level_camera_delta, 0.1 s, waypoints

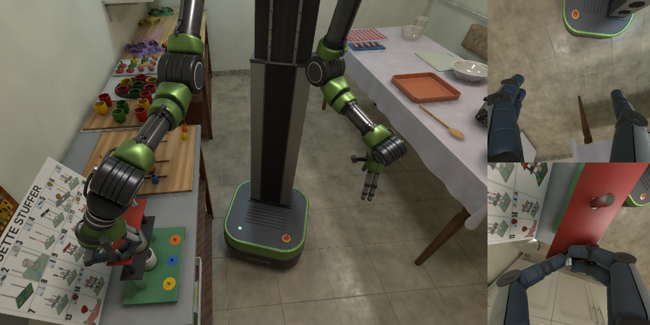R -303 597 294, -1 100 0, 83 0 55, 1, tips 0 -11 130, 12 8 131, -12 6 130. L 456 785 678, 0 100 0, 25 0 97, 126, tips 0 75 145, 12 -74 147, -12 -74 147. Base. Camera 809, -1 70 71, 100 2 0

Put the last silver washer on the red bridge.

R500501501500500500499t500501500i500499500m500500499 L499499501500500500500 B500500500
